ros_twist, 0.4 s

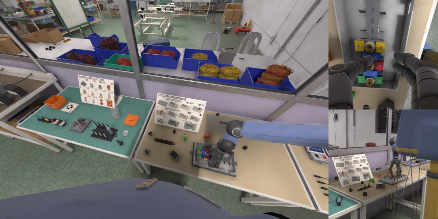R 445 -257 72, 1 0 -100, -100 0 -1, 48, tips 0 -36 176, 15 34 178, -15 35 178. Base. Camera 130 12 905, 62 16 -77, 24 -97 0

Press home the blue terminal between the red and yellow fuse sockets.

twist: {linear: {x: 0.000, y: 0.000, z: -0.014}, angular: {x: 0.00, y: 0.00, z: 0.00}}
gripper: {position: 0.049}
thumb: {thumb_x: 0.000, thumb_y: 0.000, thumb_z: 0.000}
index: {index_x: 0.000, index_y: 0.000, index_z: 0.000}
middle: {middle_x: 0.000, middle_y: 0.000, middle_z: 0.000}
cmd_vel: {linear: {x: 0.000, y: 0.000}, angular: {z: 0.000}}
